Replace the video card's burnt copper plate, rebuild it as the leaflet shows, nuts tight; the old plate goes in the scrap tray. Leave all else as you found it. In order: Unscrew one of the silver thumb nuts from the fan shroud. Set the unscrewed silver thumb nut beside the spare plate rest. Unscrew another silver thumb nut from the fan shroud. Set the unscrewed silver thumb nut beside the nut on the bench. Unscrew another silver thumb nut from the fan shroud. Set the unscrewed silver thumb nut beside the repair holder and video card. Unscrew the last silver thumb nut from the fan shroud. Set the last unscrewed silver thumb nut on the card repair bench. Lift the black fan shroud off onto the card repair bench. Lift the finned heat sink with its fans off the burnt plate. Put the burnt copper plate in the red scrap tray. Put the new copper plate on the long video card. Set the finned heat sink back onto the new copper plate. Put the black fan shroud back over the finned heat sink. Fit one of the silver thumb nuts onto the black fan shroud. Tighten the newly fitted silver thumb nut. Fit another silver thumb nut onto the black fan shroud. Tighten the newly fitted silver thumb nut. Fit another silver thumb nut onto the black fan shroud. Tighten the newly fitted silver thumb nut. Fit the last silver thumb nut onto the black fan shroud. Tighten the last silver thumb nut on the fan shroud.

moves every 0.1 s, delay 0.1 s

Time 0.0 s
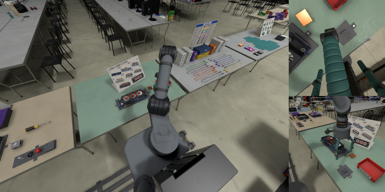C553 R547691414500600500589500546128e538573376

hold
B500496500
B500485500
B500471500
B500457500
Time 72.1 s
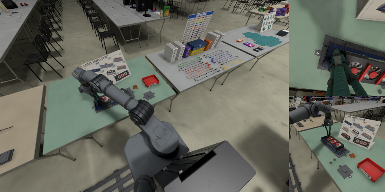C553 R394683377500600500515500599011e443600345

R500500500500560500500
R500500500500560500500
R499500500500560499500
R499500500500559499500
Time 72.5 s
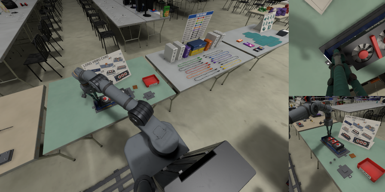C553 R394683377500600500587500550011e442599344

R500501500500559500500
R500500500501560500500
R501500501501560500500
R499500499500560500500e500500501
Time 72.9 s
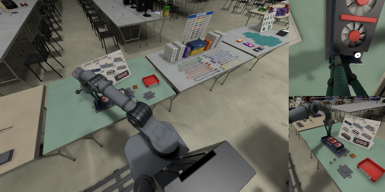C553 R394683377500600500593500464011e441598344

R500500500500560500500
R500500500500560499500
R499499500500559500500
R499500499500560500500
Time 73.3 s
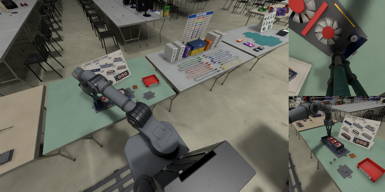C553 R394684377500600500530500405011e441598343

R500500500500560499500
R501501500500560499500
R500501500501556499500
R500504500501535500500
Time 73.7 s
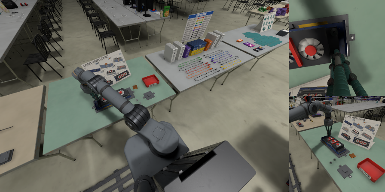C553 R394684377500600500444500417011e440599342

R500508500500512500500
hold
R500506500
hold
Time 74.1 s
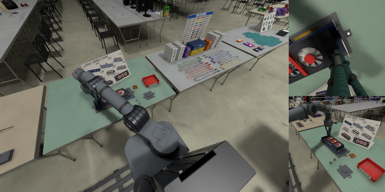C553 R394685377499600500428500430011e439600342

hold
R500506500500475500500
R500506500500450500500
R500506501500440500500
R501506501500439500500
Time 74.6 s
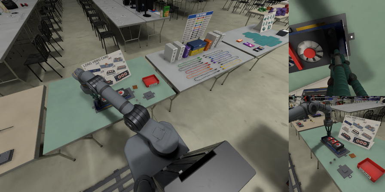C553 R394684378499600500457500410011e439599342

R501506501500439500500
R501506501500439499500
R501506501500439499500
R501506501499439500500
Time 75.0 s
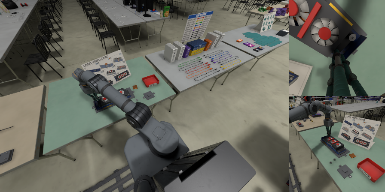C553 R394684377500600501543501410011e440598343

R501506502499439500500
R501506502500439500500
R501506502500438500500
R501506502500438500500
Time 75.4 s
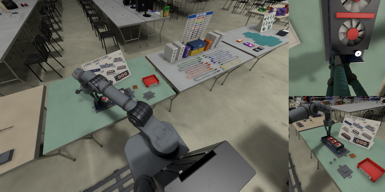C553 R394684377500600500597500477011e441599344

R500506502500439500500
R500506502500439500500
R500506502500439500500
R500506502500439500500
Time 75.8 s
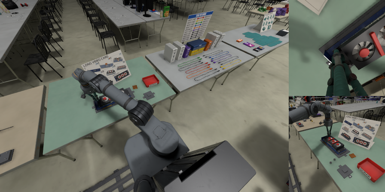C553 R394684377499600500578500562011e442600345

R500506502500439500500
R500506502500439500500
R499506502500439500500
R499506502500438500500
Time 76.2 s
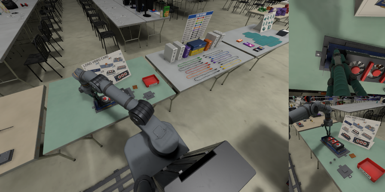C553 R394684377499600500500500600011e442600345

R499506502500438500500
R499506501500439500500
R499506501500439500500
R499506501500439500500
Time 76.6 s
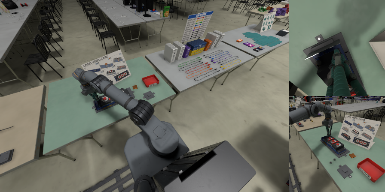C553 R394684378500600500422500563011e442601345

R499506501500439500500
R500505501500442500500
R500501501500463500500
R500498500500490500500
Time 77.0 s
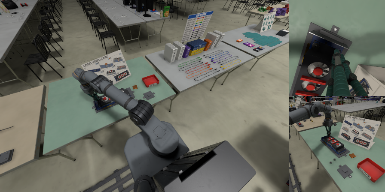C553 R394684378500600500402500480011e442601345

R500497500500522500500
R500497500501547500500
R500499500501557500500
R499500500500559500500e500503501
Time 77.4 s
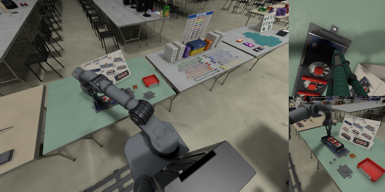C553 R394683377500600500400500504011e443600345

R499500500500560500500
R500501500500560499500
R501500500500559500500
R500500500500560500500
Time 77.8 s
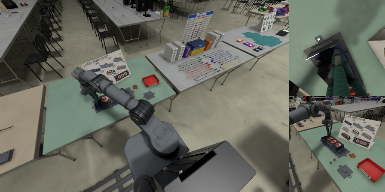C553 R394683377500600500440500580011e442600345

R500500501500560500500
R500501500500559500500
R500500500500559500500
R500500500500560500500
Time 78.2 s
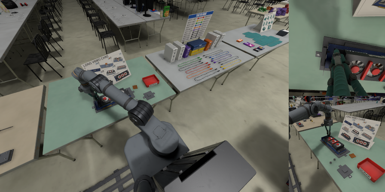C553 R394683377500600500524500597011e442599345

R500500500500559500500e500500501
R500501500500556500500
R500504501500535500500
R500508500500508500500
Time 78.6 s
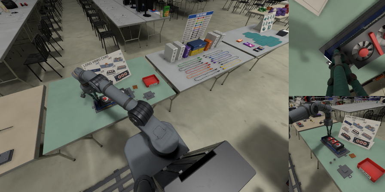C553 R394684377500600500590500544011e442599344

R499506499500477500500
R499506499500453500500
R499506499500441500500
R500506499500439500500
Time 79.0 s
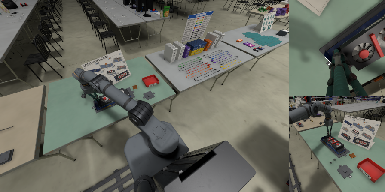C553 R394684378500600500577500563011e442600345

R500506499499439500500
R501506499499439499500
R501506500500439499500
R501506500500439500500
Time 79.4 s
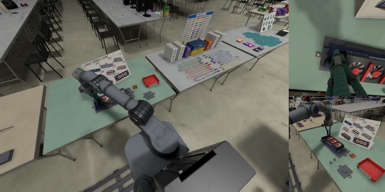C553 R394684378499600500499500600011e442601345

R502506500500439500500
R501505501500443500500
R501502501500464499500
R501498501500486499500
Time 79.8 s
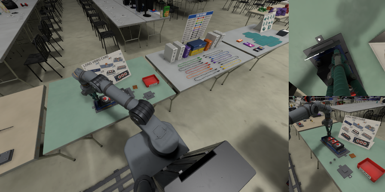C553 R394684377499600500423499563010e442600345

R501497501
hold
hold
hold
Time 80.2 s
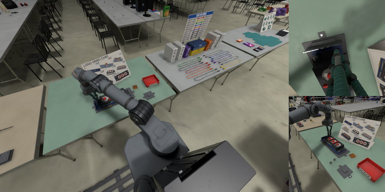C553 R394683377500600500416500554011e442600345

hold
hold
R500500500500500500514
hold
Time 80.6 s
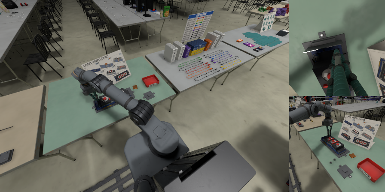C553 R394683377500600500415500553011e442600345

hold
hold
hold
hold
R500502500
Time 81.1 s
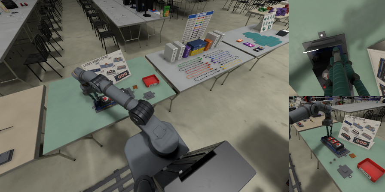C553 R394683377500600500416500553025e442600345

R500504500
R500506500
R500506500
R500505500
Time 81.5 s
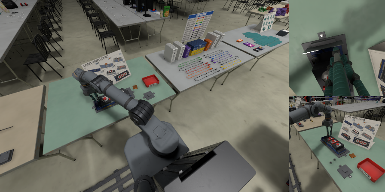C553 R394685377500600500415500553025e442601345

hold
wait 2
R500500500500500500487
hold
hold
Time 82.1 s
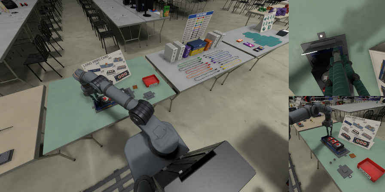C553 R394686377500600500415500553024e442602345

hold
hold
hold
hold
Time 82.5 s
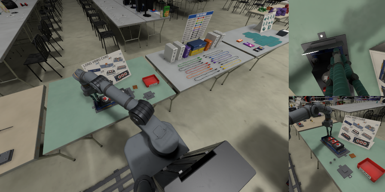C553 R394686377500600500415500553019e442602345

R500500501500500500490
R500498501
R500496501
R500495501
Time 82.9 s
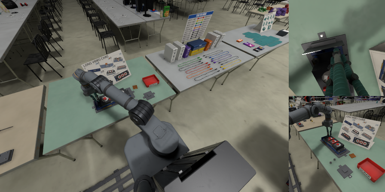C553 R394686377500600500415500553019e442602345

hold
hold
hold
R500492501
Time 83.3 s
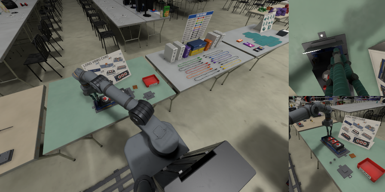C553 R394685377500600500416500553019e442601345

R500483499500502500500
R502477490500510500500
R505478479500521500500e509466493
R507485468500534499500
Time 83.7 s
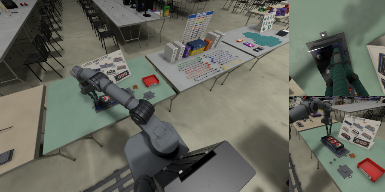C553 R395678375499600500422499562019e443595344

R510493461499543499500
R509499459499547500500
R509501461500549500500
R509504463499549499500
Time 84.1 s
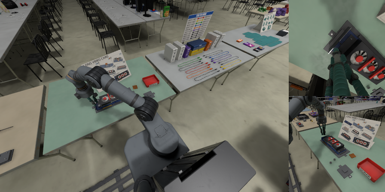C553 R398675359499600501474499597018e448581337

R508507464499548499500
R507515466499548500500
R507522469500548500500
R506528477500543500500
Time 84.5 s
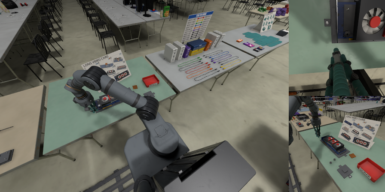C553 R402680343500600500544500590018e450575330

R503531487500534500500e495516496
R501527495499522500500
R500519499499511500500
R500511500500504501500
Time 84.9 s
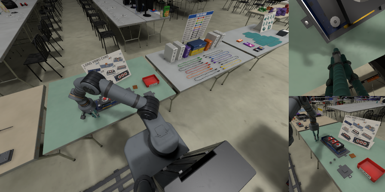C553 R403692338500600500578500563018e447581327

R500507500
hold
hold
R500502501500500499510
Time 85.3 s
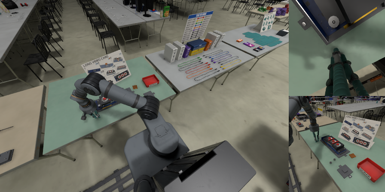C553 R402694338499600500579501561018e446582328

hold
hold
R500500500
R500498499
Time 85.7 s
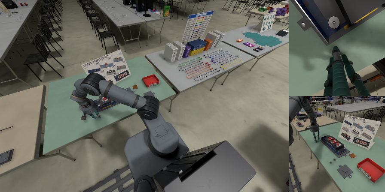C553 R403694338500600500579500561029e446583327

R500492500500502500500
R500484500500506500500
R500478502500522500500
R500475503500539500500
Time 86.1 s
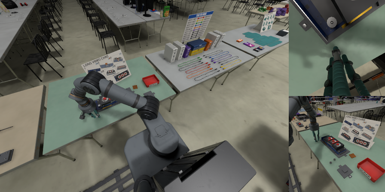C553 R403689338500600500584500554029e447580327

R500477505500546500500
R500480506500548499500
R500482508500548499500
R499484510500548500500
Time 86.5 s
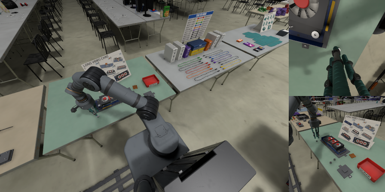C553 R403680341500600500599500488029e450574328

R500487513500548500500
R500488514500548499500
R499490515500548499500
R499492516501548500500
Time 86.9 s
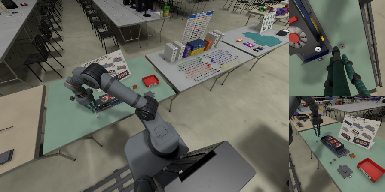C553 R403674346500600499566500425029e451572330

R499494517501548500500e502503508
R499494519500548500500
R500496521500548500500
R499498522500546499500
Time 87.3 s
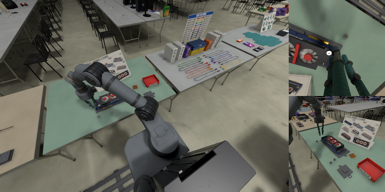C553 R402671354499600500500500400029e452573333

R499499520500539499500
R499500517501529500500
R500500510501516500500
hold
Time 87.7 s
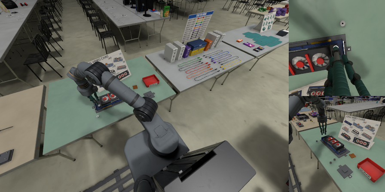C553 R402671362500600500450500413029e451575337

hold
hold
R500507500500500500482
R500515499
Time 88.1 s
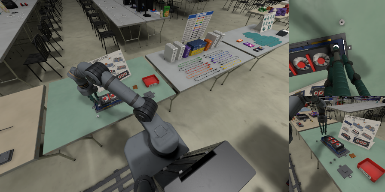C553 R402671362500600500449500414029e451575338

R500522499
R500524500
R500522500
R500518500
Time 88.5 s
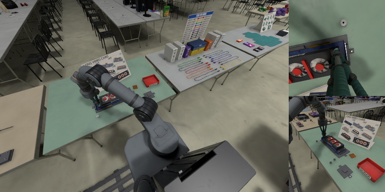C553 R402680362500600500449500414011e449580339

R500513500
R500509500
R500510500
R500513500500495500500
